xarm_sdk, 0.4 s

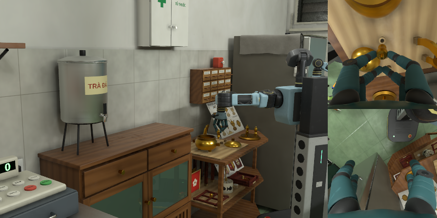R 218 -299 371, 0 0 -100, 0 100 0, 112, tips 19 -66 131, 19 66 131, -19 66 131, -19 -66 131. L 397 368 119, 1 0 -100, 95 31 0, 19, tips 19 17 131, 19 -18 131, -19 -6 127, -19 6 127. Base. Camera -1697 1624 676, 92 -36 -17, -37 -93 0
right.set_servo_cartesian([217.6, -299.0, 371.3, -180.0, -0.1, -180.0])
right.set_gripper_position(850)
right.move_thumb(18.6, -65.9, 131.1)
right.move_index(18.6, 65.8, 131.2)
right.move_middle(-18.6, 65.8, 131.2)
right.move_ring(-18.6, -65.8, 131.2)
left.set_servo_cartesian([397.0, 368.3, 118.8, 179.8, 0.2, 108.3])
left.set_gripper_position(142)
left.move_thumb(18.6, 16.5, 130.9)
left.move_index(18.6, -18.3, 131.2)
left.move_middle(-18.6, -5.5, 127.1)
left.move_ring(-18.6, 6.4, 127.0)
base.move(0.0, 0.0, 0.0)

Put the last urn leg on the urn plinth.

right.set_servo_cartesian([218.3, -299.5, 370.9, -180.1, -0.1, -180.0])
right.move_thumb(18.6, -65.8, 131.2)
right.move_index(18.6, 65.7, 131.2)
right.move_middle(-18.6, 65.7, 131.2)
right.move_ring(-18.6, -65.7, 131.2)
left.set_servo_cartesian([432.0, 280.3, 166.1, 180.0, 0.0, 119.6])
left.set_gripper_position(30)
left.move_thumb(18.6, 1.2, 125.0)
left.move_index(18.6, 5.7, 121.2)
left.move_middle(-18.6, 4.4, 122.2)
left.move_ring(-18.6, -2.8, 123.0)
base.move(0.1, 0.0, 0.0)
